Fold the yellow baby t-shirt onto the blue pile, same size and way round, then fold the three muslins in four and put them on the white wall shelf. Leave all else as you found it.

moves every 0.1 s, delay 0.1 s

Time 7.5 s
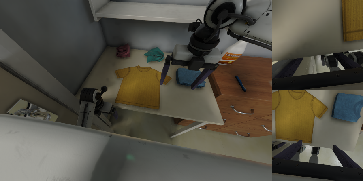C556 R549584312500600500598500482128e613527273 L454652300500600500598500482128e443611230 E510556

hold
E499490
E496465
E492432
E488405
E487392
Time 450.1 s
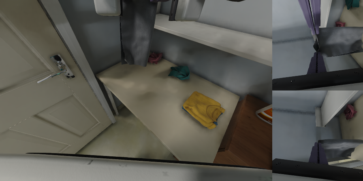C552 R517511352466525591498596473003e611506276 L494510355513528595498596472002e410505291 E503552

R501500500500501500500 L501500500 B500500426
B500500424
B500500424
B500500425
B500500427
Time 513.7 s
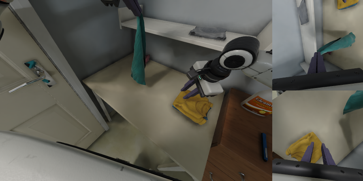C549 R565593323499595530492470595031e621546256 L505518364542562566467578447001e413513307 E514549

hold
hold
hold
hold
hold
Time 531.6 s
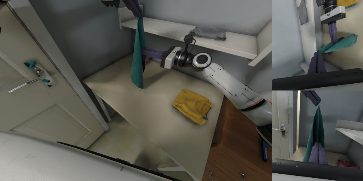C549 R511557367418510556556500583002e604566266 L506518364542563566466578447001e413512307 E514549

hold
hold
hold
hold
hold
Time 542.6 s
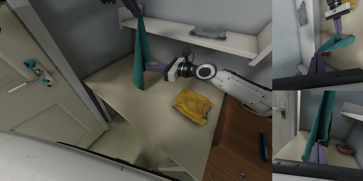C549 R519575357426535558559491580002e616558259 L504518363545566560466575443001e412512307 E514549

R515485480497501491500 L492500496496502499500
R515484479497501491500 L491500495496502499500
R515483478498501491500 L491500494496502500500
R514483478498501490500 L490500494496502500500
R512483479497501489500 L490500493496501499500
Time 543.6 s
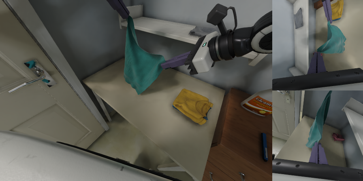C549 R533556334450566556557476579002e624532253 L494519357551574545465565433001e404515304 E514549

R501482482496502486500 L484511487494502499500
R500483483497502487500 L485512486494502499500
R500485483497502487500 L485513486494502499500
R499488483497501487500 L486513486495502499500
R497491484497501488500 L487512487495502499500
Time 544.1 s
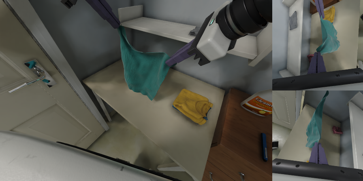C549 R534548325469579554553467578002e617516258 L486525350554577536464559428001e396520300 E514549

R497493485497502489500 L488511487495502499500
R497494486497502489500 L489511488495502499500
R496495486497502489500 L489511488495502500500
R495496486497501490500 L490511488496502500500
R495497487497501491500 L490511489496501499500
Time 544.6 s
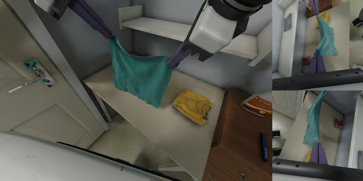C549 R532543316492587549547460579002e607504262 L478532342556578526462552424001e389525295 E514549

R496497487498501491500 L491510489496501499500
R495497487498501491500 L491511490496502500500
R494498488498501492500e480483501 L492510490496502500500
R494499489498501492500e481482499 L492510490497501500500
R495499489498501493500e482484498 L493510490497501500500
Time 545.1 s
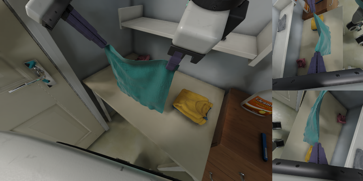C549 R529541308508589545542456580002e596495264 L473538336558579519460547421001e384529290 E514549

R497499493499501496500 L495506494
hold
hold
hold
hold
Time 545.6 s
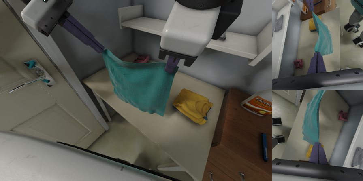C549 R528541305515589543540455580002e591491264 L471540333558580516460546421001e382530287 E514549

hold
hold
hold
hold
hold
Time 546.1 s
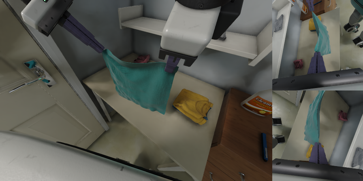C549 R528541305514589543540455580002e591491264 L471540334558580516460545421001e382530287 E514549

hold
hold
hold
hold
hold
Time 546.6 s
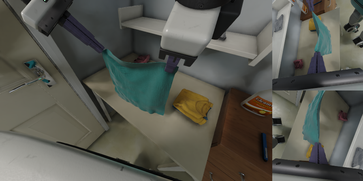C549 R528541305514589543540455580002e591491264 L471540334558580516460545421001e382530287 E514549

L500500500500500499500
hold
hold
hold
hold
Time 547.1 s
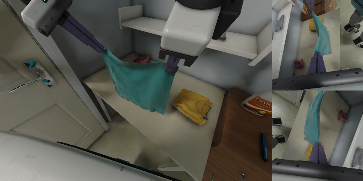C549 R528541305514589543540455580002e591491264 L471540334559579516460546421001e381530287 E514549

hold
hold
hold
hold
hold
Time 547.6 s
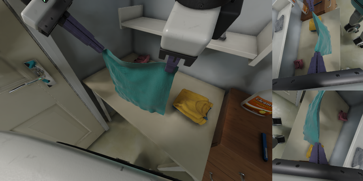C549 R528541305514589543540455580002e591491264 L471540334559579516460546421001e381530287 E514549

hold
R500507500 L500505501
R500513500 L499510501e496501495
R501515501501500500500 L498513502e495500493
R501515501 L499512502e495504494
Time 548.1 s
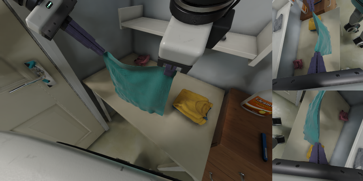C549 R528545305515589543540455580002e592492265 L471544334559579516460546421001e381531286 E514549

R502515501 L499512502e496504495
R502514502501499500500 L499513503500500500500e496503495
R502514502 L499512504501500499500e497505496
R502515503501500500500 L500513504e497505496
R503515504501500499500 L500513505501500500500
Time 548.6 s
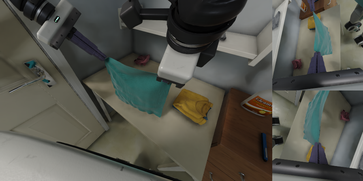C549 R529553307514588545539453579002e593495266 L470550336560578517461547421001e379532283 E514549

R504514506502500499500 L501513507502500500500
R505514510502500499500 L504514510502500499500
R506514513502500499500 L505515513502500499500
R507514517503500499500 L507514517502500499500
R508513519503500499500 L509514518503500498500
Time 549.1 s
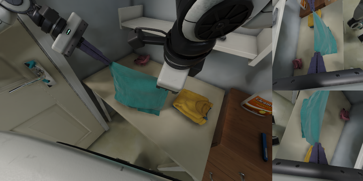C549 R531561312516586548539450578002e595500268 L472558341561577519461550423001e378535283 E514549

R509513520503500498500 L510513520503499498500
R509512520503500498500 L510513520503499499500
R509511520503500499500 L510512520503500499500
R509510520503500499500 L510510520503500499500
R509509520503500499500e503503500 L510508521503500498500
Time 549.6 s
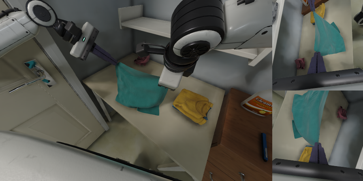C549 R536567322518584552538446575002e597505270 L477565351563575523463555425001e382537288 E514549

R510507521504499498500e503503500 L510507522503499498500
R510506521504499498500 L510507522503499499500
R510508520503500499500 L510508521503500499500
R509509519503500499500 L509509520503500499500
R508509517503500499500 L508509518503500499500
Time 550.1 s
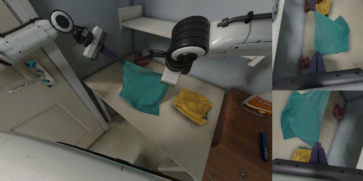C549 R542573335520580557536440572002e598508271 L484570364565571527464560428001e388540294 E514549

R507510515502500499500 L508510515502500499500
R507511514502500499500 L507511514502499499500e506503505
R506512513502500499500 L506512513502499499500e505503504
R505512511502500499500 L506513512502500499500e506505505
R505513510502500499500 L505513511502500499500e505505504
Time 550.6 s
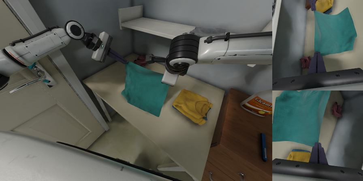C549 R546579343522577559535437570002e599513273 L488577372566569530466563431001e392543298 E514549

R505513510 L505512510
R504513509502500500500 L505513509501500499500
R504513508 L504513508502500499500
R504513508501500499500 L503513507
R504512507501500499500 L503512507
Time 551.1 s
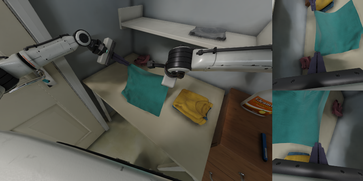C549 R548587348523576561534435568002e599518274 L490584378567567532466566432001e395546300 E514549

R503513506502500499500 L503513507501500500500
R503512506 L503512506502500499500
R502507504 L502507503
hold
hold
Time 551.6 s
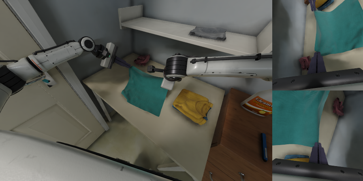C549 R550592351523574563533433567002e598522275 L492589380568566533467567434001e397549301 E514549

hold
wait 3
R502500504 L502501505
R505500509501500499500e499498500 L504501511501500500500
R506500513e499498500 L506501514
R506500514502499499500e500501500 L507501515501499500500
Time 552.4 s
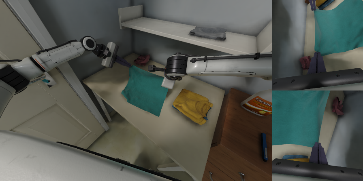C549 R551592353524574563533433566002e598521275 L493589383568566533467568434001e399549303 E514549

R507500515 L508502517502499499500
R509500517502500499500 L508503519
R509501518502500499500 L509502519502500500500
R509501518503500499500 L509502519503500500500
R508500516 L508502518502499499500e516500508
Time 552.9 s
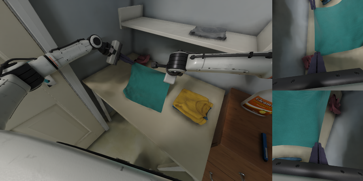C549 R556592362525571565531430564002e598523276 L498590393568564535468570436001e408551308 E514549

R507500514502500500500 L507502516501499499500e515499507
R506501512502500499500 L506501514502500499500e514499507
R505501510 L506500511e511501504
R502500506 L503500507
L501500502501499500500
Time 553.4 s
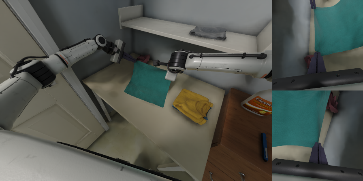C549 R559592369526569567531428562002e597524277 L502591401569562537469572437001e416551311 E514549

R500499500
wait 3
R500500500
R500501501 L500501501
R502508503 L502508504
R505515506501500500500 L505516506
